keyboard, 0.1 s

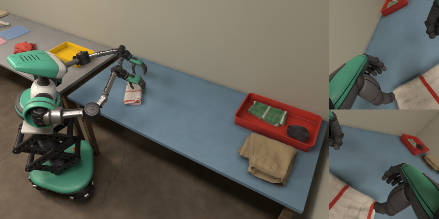R -226 1161 1482, 10 99 11, 99 -11 6, 58, tips 15 10 124, 21 83 125, 4 83 125, -13 84 122, -28 85 109. L -225 1165 1654, 10 99 -10, -99 10 5, 58, tips 15 -10 125, 21 -83 126, 4 -83 125, -12 -84 122, -28 -86 109. Base. Camera 1296, -2 68 73, 100 3 0

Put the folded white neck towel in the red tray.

R> f13 s1 j1 L> f12 s1 j1
